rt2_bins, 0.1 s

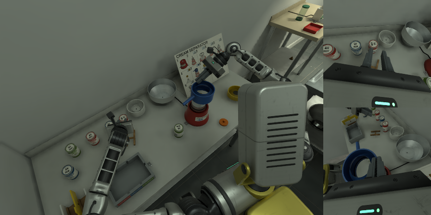R 523 -121 287, 7 78 -63, 100 -9 -1, 3. L 555 304 179, 80 -21 -57, -25 -97 0, 24. Base. Camera 22 306 873, 58 -24 -78, -45 -89 -6

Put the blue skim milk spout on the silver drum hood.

0 133 126 126 128 129 130 255 128 128 128 128 128 128 199 128 128 128
